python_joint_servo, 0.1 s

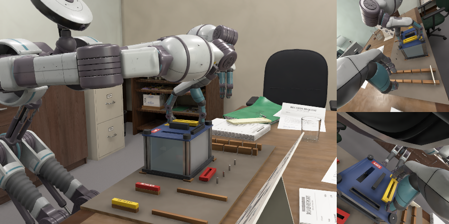R joints 132 17 -92 84 129 -107 -114, 658 40 915, 0 1 -100, -99 -11 -1, 88, tips 20 4 153, 34 114 154, 9 112 155. L joints 141 69 -95 105 115 -64 -30, 709 306 969, 1 0 -100, -46 89 0, 30, tips 22 -33 153, 34 -84 154, 9 -83 154. Torso joints 275. Base. Camera 1177 -1154 1223, -43 88 -21, 90 44 -1
right.servo_j([2.312, 0.303, -1.601, 1.475, 2.251, -1.872, -1.989])
right.gripper.move(0.088)
right.move_thumb(0.020, 0.004, 0.153)
right.move_index(0.034, 0.114, 0.154)
right.move_middle(0.009, 0.112, 0.155)
left.servo_j([2.469, 1.208, -1.662, 1.830, 2.001, -1.115, -0.521])
left.gripper.move(0.030)
left.move_thumb(0.022, -0.033, 0.153)
left.move_index(0.034, -0.084, 0.154)
left.move_middle(0.009, -0.083, 0.154)
torso.move(0.275)
base.move(0.000, 0.000, 0.000)

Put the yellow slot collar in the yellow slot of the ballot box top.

right.servo_j([2.303, 0.321, -1.583, 1.482, 2.262, -1.856, -1.990])
right.gripper.move(0.074)
right.move_thumb(0.021, 0.012, 0.153)
right.move_index(0.034, 0.109, 0.155)
right.move_middle(0.008, 0.108, 0.155)
left.servo_j([2.469, 1.208, -1.662, 1.831, 2.000, -1.115, -0.520])
left.move_index(0.034, -0.083, 0.154)
left.move_middle(0.009, -0.084, 0.154)
